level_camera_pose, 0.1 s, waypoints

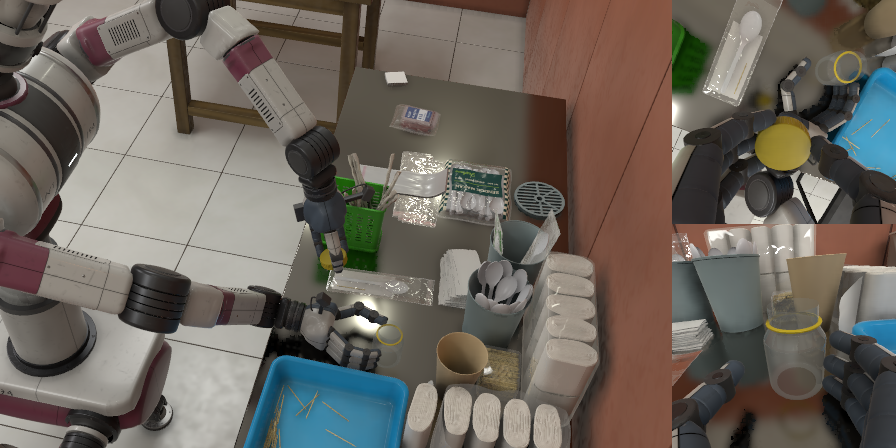R 138 1236 898, 97 11 -21, -22 0 -98, 72, tips 0 -46 145, 23 48 146, 0 44 146, -23 43 146. L 51 1090 983, 20 97 -13, 19 -17 -97, 44, tips 0 31 144, 23 -16 146, 0 -30 146, -23 -22 147. Camera 1272, 4 72 70, 100 -5 0
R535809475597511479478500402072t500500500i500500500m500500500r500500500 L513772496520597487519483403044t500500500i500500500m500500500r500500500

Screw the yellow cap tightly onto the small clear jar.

R540809473597511477477500403065t500501500i500501500m500494500r500494500 L513772496520597488519484403030t500478494i500508497m500513497r500516495
